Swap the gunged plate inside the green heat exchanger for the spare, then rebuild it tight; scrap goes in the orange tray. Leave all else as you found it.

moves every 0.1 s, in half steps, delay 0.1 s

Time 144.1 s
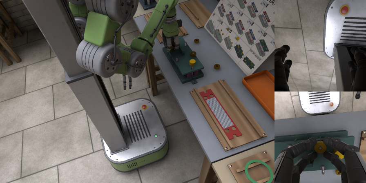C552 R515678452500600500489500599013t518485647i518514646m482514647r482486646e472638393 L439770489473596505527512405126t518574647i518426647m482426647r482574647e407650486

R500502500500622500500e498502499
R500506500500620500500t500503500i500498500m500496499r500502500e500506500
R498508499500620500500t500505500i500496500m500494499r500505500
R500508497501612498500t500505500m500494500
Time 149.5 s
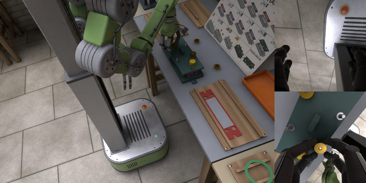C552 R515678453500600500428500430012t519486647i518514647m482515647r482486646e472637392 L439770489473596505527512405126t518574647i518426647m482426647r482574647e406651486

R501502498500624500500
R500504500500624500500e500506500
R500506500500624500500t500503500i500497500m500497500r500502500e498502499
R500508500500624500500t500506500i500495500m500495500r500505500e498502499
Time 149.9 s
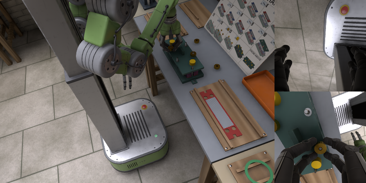C552 R515679453500600500401500512012t519486647i518514647m482515647r482486646e472638393 L439770489473596505527512405126t518574647i518426647m482426647r482574647e406651486

R500508500500614500500i500495500m500495500e500508500
R500504500500574500500t500506500i500495500m500495500r500505500
R500500500500522500500t500505500i500495500m500495500r500502500
R501500498500456500500t500500499i500494500m500495500r500499500
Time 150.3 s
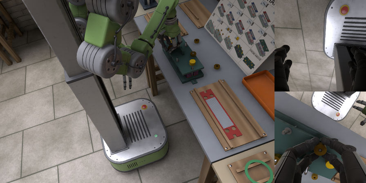C552 R515680453500600500428500570000t519493647i518509647m482509647r482490647e472639393 L439770489473596505527512405126t518574647i518426647m482426647r482574647e406651486

R500500500500404500500t500507497i500490496m500491496r500510496
R500500500500380500500t500522488i500471482m500471483r500530483
R500498500500376500500t500534477i500457464m500458465r500544466
R501498498500378500500t499533475i500457461m500459463r500542463
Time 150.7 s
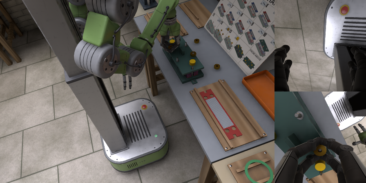C552 R515680453500600500400500500000t520498645i518504645m482502644r482497644e472635392 L439770489473596505527512405126t518574647i518426647m482426647r482574647e406651486

R501498498500376500500m500459463
R501500498500376500500
R500500500500376500500r500541465e498494499 Le500498500
R500500500500376500500
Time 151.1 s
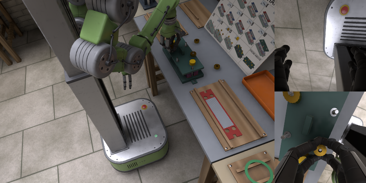C552 R515680452500600500437500422000t521498645i518504645m482503645r482497643e471632391 L439770489473596505527512405126t518574647i518426647m482426647r482574647e406651486

R500498500500378500500e500502500 Le500498500
R501498498500376500500m500458462e500504500
R500498500500376500500i500455460e500506500
R500500500500376500500e500500500
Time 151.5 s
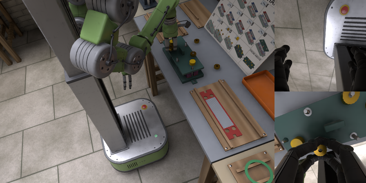C552 R515680452500600500510500401000t521500644i518505646m482503645r482497643e471632391 L439770489473596505527512405126t518574647i518426647m482426647r482574647e406651486

R500500500499376502500e500498500
R501500498499376502500t497529478e500496500
R501500498500384500500t497528479m500458463e500498500
R500498500500426500500t497520486i500464472m500467475r500531477
